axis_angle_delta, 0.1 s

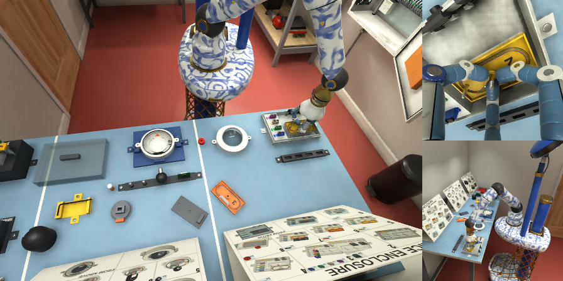R 320 389 873, -2 -1 -100, 76 65 -2, 10, tips 0 -14 132, 11 7 132, -10 6 133. Base. Camera 846 -11 1542, -55 4 -84, -1 100 6

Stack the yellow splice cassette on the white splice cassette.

position: 0.0 0.0 0.0; gripper: 0.0; thumb: 0.0 0.3 -0.2; index: -0.4 -0.2 -0.3; middle: 0.5 -0.2 -0.4
base: 0.0 0.0 0.0
